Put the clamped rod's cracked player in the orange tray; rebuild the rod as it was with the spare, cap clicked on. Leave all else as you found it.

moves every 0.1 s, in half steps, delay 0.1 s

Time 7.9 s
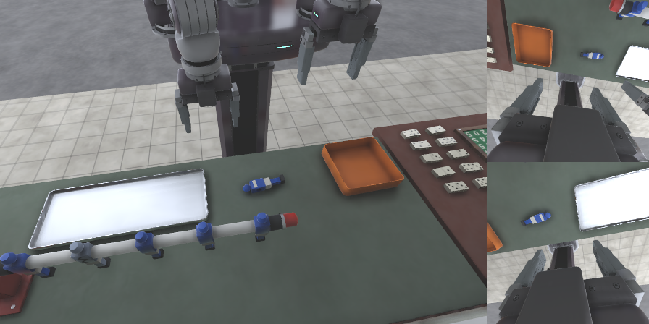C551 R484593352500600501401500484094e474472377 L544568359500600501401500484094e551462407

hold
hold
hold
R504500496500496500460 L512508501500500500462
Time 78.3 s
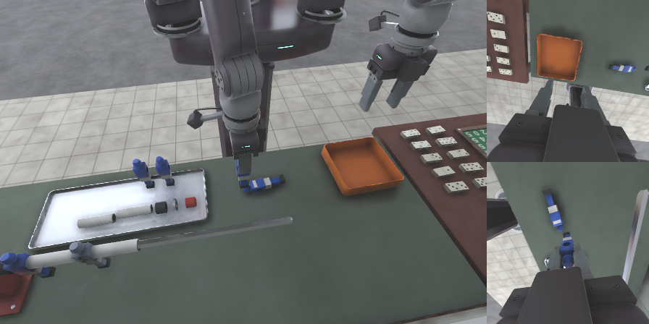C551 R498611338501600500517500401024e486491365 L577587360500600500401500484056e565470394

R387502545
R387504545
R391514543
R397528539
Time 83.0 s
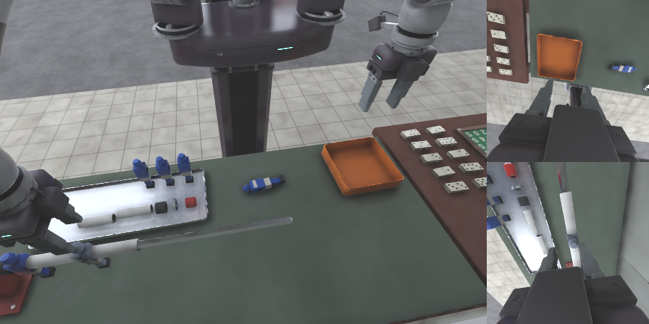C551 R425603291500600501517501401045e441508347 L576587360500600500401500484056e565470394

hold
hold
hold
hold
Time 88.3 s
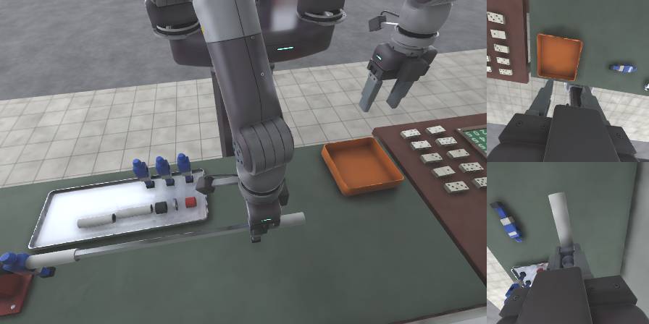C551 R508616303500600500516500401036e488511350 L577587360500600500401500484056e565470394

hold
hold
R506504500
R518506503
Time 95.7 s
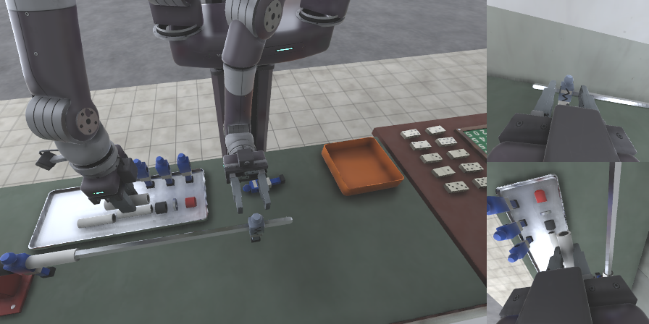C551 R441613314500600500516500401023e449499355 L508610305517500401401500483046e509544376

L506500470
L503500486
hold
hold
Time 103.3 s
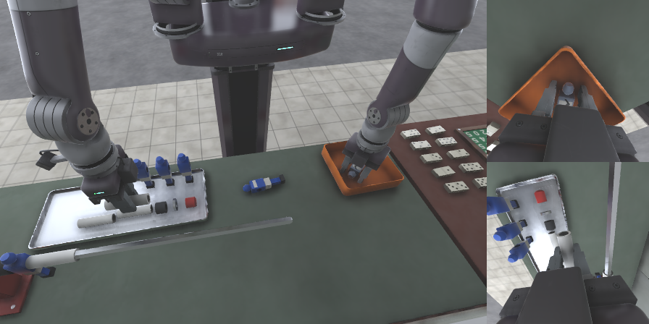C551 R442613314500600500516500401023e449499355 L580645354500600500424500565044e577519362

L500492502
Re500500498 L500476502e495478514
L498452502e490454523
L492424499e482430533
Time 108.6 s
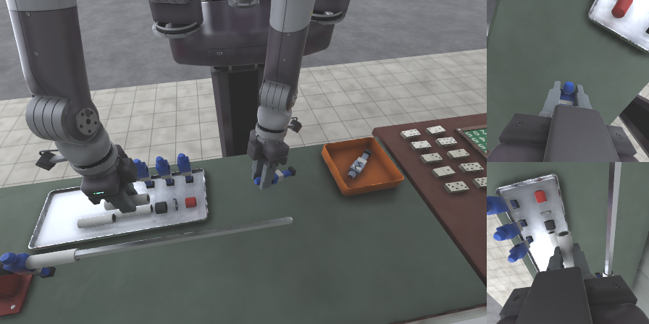C551 R441613314500600500516500401023e449499355 L514628336486594469448520583029e528507370

L542472467458464523500
L544472467456462523500
L544472467456462523500
L542470467456462523500
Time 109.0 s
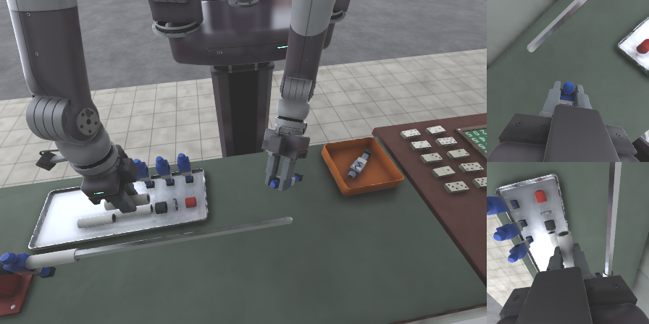C551 R441613314500600500516500401023e449500355 L524621328484575436422530555029e534510369

L540472465457462521500
L537476462455464521500
L531478460454466523500
L527480460454468525500
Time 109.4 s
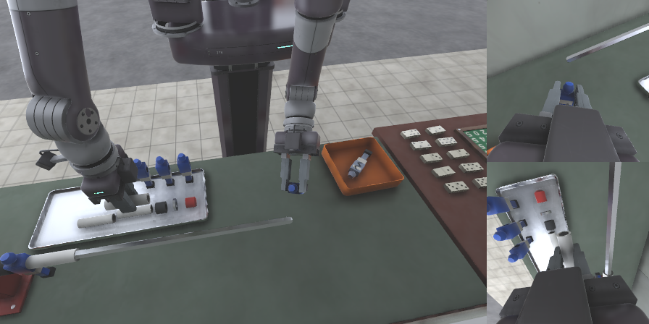C551 R441613314500600500516500401023e449499355 L532615320493549413407529523029e534520368

L523480455454468525500
L519484455452470527500
L513486455454474527500
L509490460458478523500
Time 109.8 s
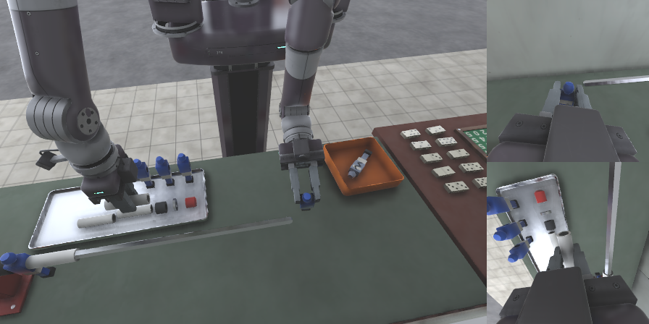C551 R441613314500600500516500401023e449499355 L536611312506522403401516498029e532530368

L504494470469484518500
L501498482481492511500
L499500492492496505500
hold
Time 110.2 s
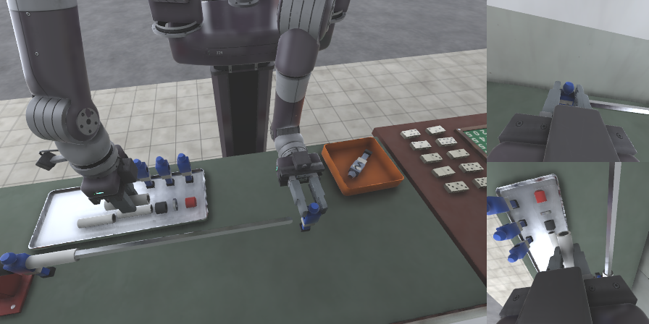C551 R441613314500600500516500401023e449499355 L537609305516500401401501484029e529542368

L500502500
hold
hold
hold
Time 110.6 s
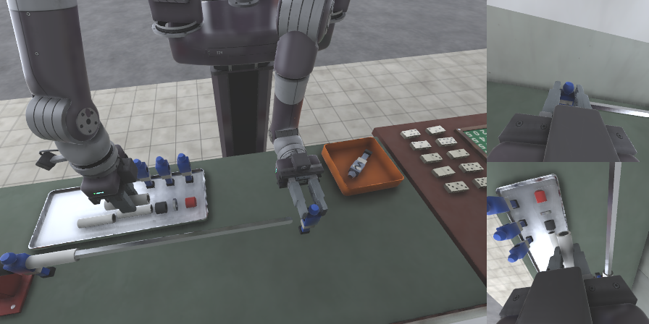C551 R441613314500600500516500401023e449499355 L537610305516500401401500484029e529542368

L492502501500502502500
L484502501
L478502499502502504500
L474504498
L474502498
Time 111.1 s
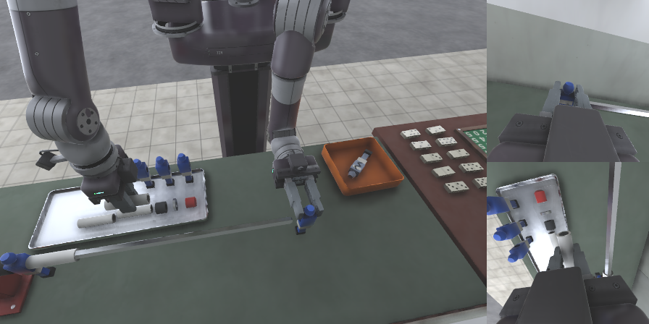C551 R441613314500600500516500401023e449499355 L534610304515501401401498485029e527542368

L476502498500502500500
L472500498
L468500496
L462502496
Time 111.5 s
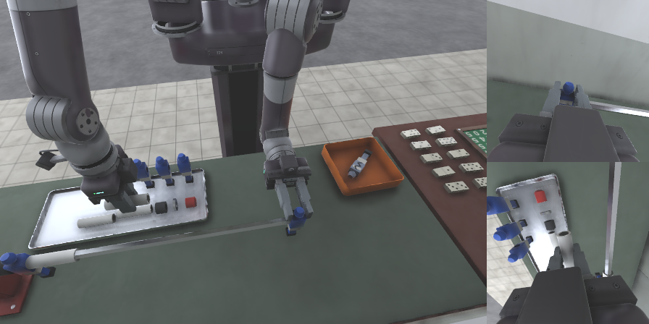C551 R442613314500600500516500401023e449499355 L528610303514501401401498486029e523542370

L458502495
L462502496
L470502498
L484502499
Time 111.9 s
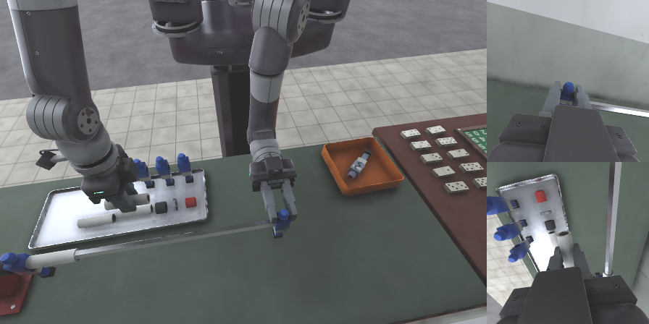C551 R441613314500600500516500401023e449499355 L521610302515501401401499485029e518543371

hold
L498502502
hold
L500500502500500500500
hold
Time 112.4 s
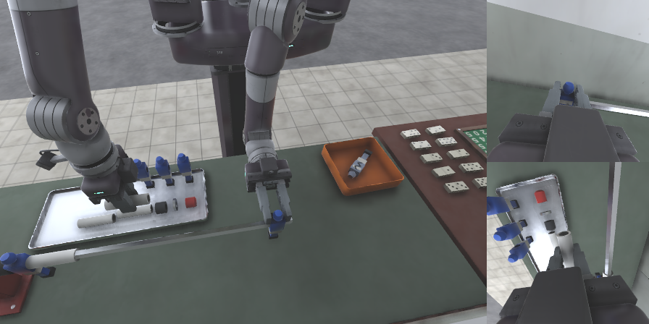C551 R442613314500600500516500401023e449499355 L519610302515501401401499485029e517543372

hold
hold
hold
L502502502500500500515
hold
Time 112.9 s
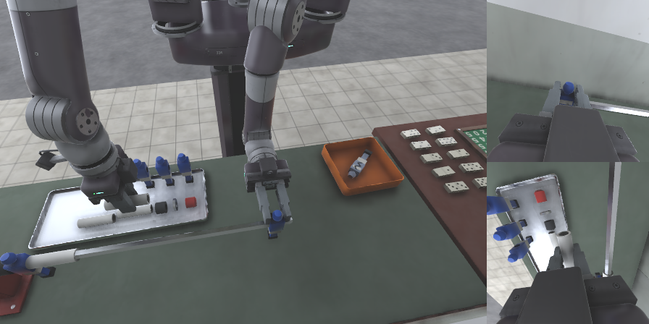C551 R441613314500600500516500401023e449499355 L519610302515501401401499485032e517543372

hold
hold
L500500506
L497500522500502502500
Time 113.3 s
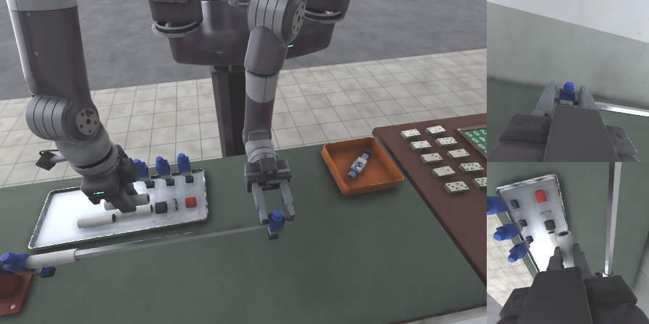C551 R441613314500600500516500401023e449499355 L519610302515501401401499485044e517543372

L497502542502502502500
L508502559508504497500
R506500502 L528500562516506493500
R520502503 L559502552533508488500
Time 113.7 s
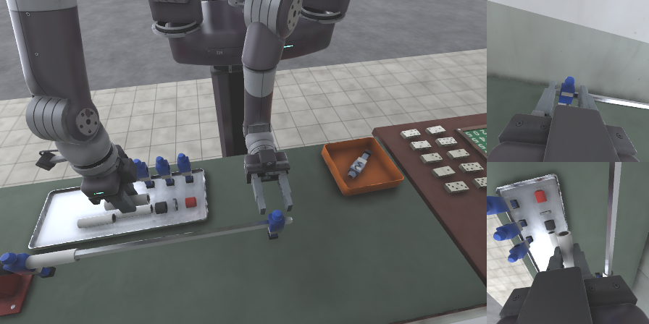C551 R441613314500600500516500401023e449500355 L519610309513504401401499487044e516540374

R542502505 L586504540545510483500
R572504507 L604502537555508486500
R596506510 L612502541559504490500
R610508511 L613496547561502494500
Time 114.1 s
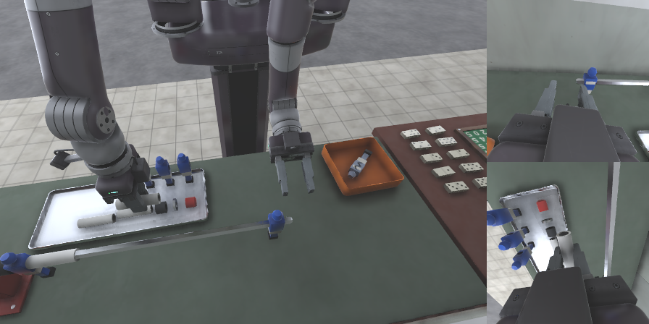C551 R452614315499600500516500401023e457499355 L537610320509537407401512496044e533518371

R612508511 L609488555562500498540
R612508511 L602480563562496502540
R612508511 L594470570562494506532
R612508511 L585460578562490508500
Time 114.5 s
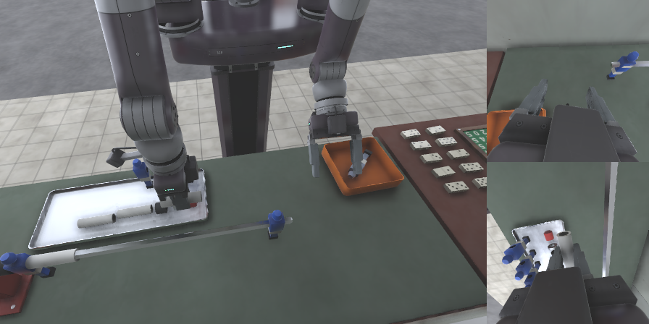C551 R474615317499600500516500401023e471500355 L558607332509572431401512501087e555494376

R612508511 L579454585562488508500
R612506511 L570448589560484508500
R608506511500500496500 L567446587558482508500
R594506508 L553454574548484509500
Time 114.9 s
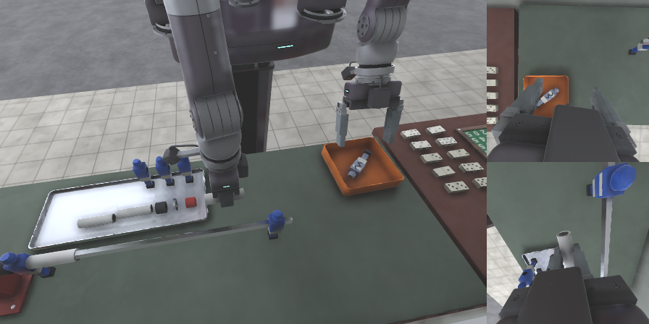C551 R497616319499600500516500401023e484502357 L573597349507594467400506495094e564475390

R580506507 L544462561539486511500
R574506507 L539466553533486510500
R588506508 L531472544528488508500
R602508509 L522480533520492505500
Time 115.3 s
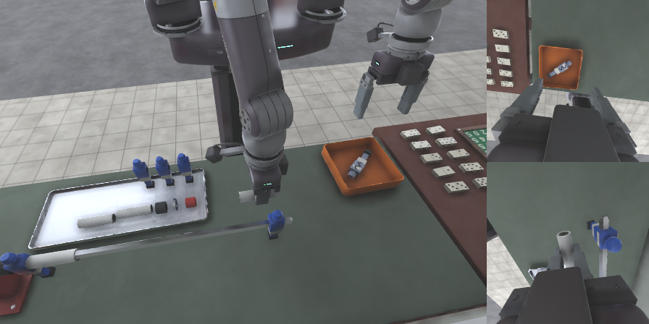C551 R514617321499600500516500401023e494506358 L581589361502600493401501486094e568470396

R608508503 L513490519512496503500
R601506491
R577504461
R550504437
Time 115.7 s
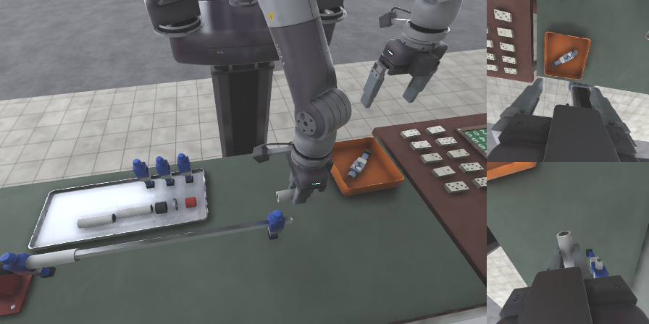C551 R535619320499600500516501401023e505515358 L583587364500600500401500484094e568470396

R524502437
R507502454
R500500476
hold
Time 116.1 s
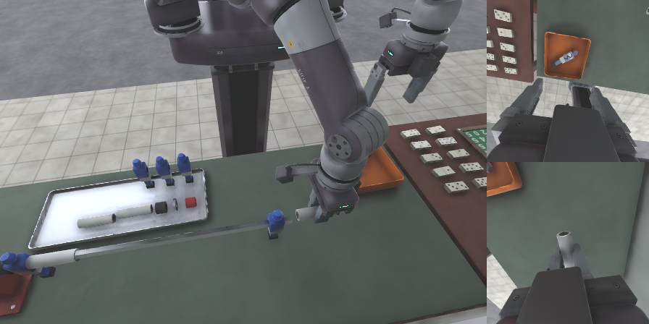C551 R540619309500600501517501401023e505522354 L583587364500600500401500484094e568470396

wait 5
L498502502
hold
hold
hold
R490500499
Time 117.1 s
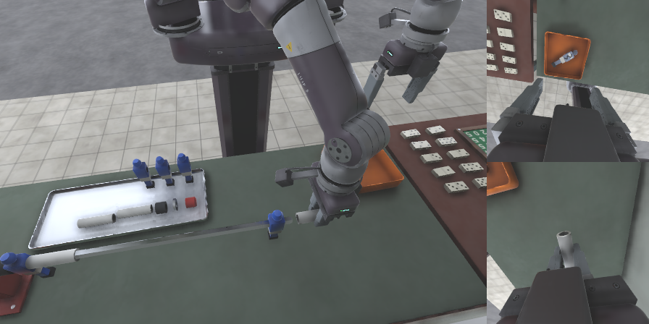C551 R540619309500600500516500401023e505522354 L583587364500600500401500484094e568470396

R482500499 L498500502
R474500496500500502500
R466500496
R448500493
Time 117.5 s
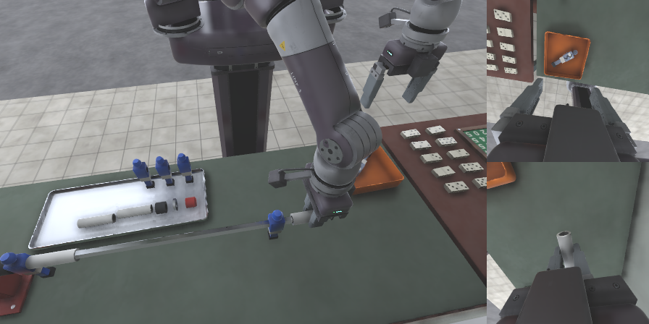C551 R536619308499600500517500401023e503521353 L583587364500600500401500484094e568470396

R430502491
R417500489
R415500488
R426500491
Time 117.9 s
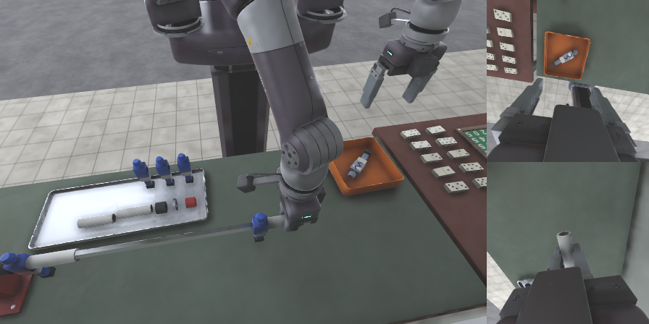C551 R520619305500600500517500401023e495516351 L583587364500600500401500484094e568470396

R446500492
R470502496
hold
hold
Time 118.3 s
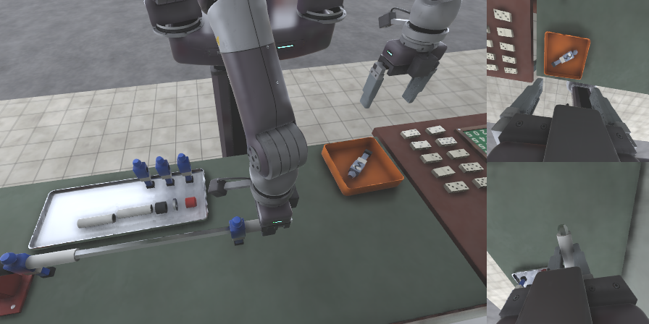C551 R513619304499600500516500401023e491514350 L583587364500600500401500484094e568470396

hold
R500500502500500500515
hold
hold
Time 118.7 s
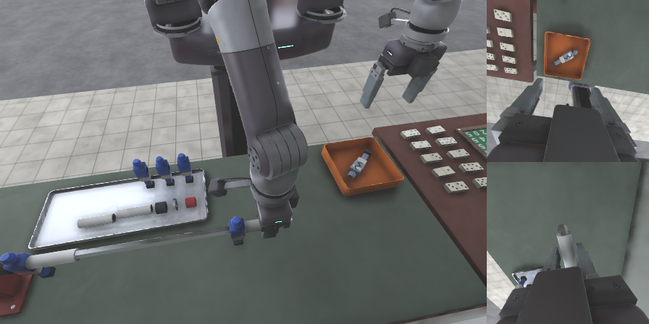C551 R513619304499600500516500401038e491514350 L583587364500600500401500484094e568470396

hold
R500492502
R500478502
R495458508
R491438515
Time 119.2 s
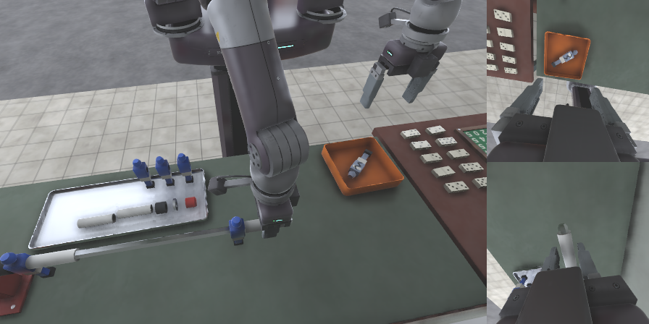C551 R513617304499600500516500401038e491513350 L583587364500600500401500484094e568470396

R480440537
R464464566500500500500
R447488583500500500505
R432498586
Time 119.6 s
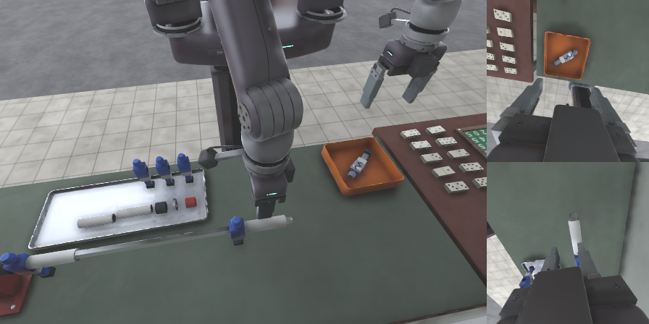C551 R509606311499600500516500401038e487500356 L583587364500600500401500484094e568470396

R423502581
R417502577
R413502574
R411502574502498500500
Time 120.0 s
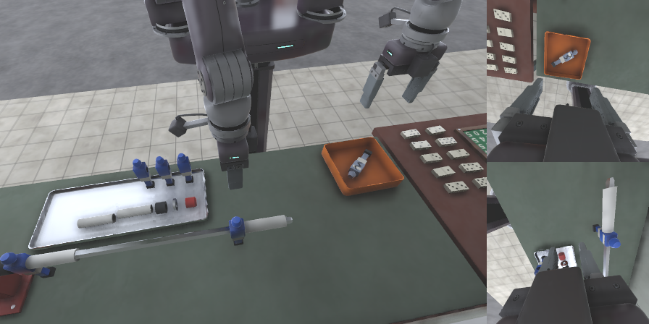C551 R492605329500600499517499401043e477489366 L583587364500600500401500484094e568470396

R413504574
R413504574
R413512569
R416524563 L500502502
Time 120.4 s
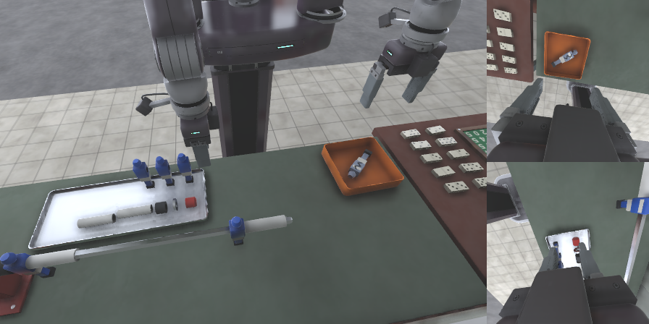C551 R474605344501600500517499402043e467484372 L583587364500600500401500484094e568470396

R431534546
R454538525
R477530509
R492516503
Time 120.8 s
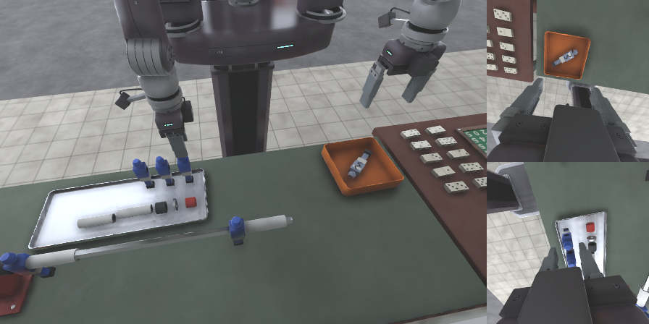C551 R462611351501600500517500402043e461486371 L583587364500600500401500484094e568470396

R496506502
R498502502
hold
hold
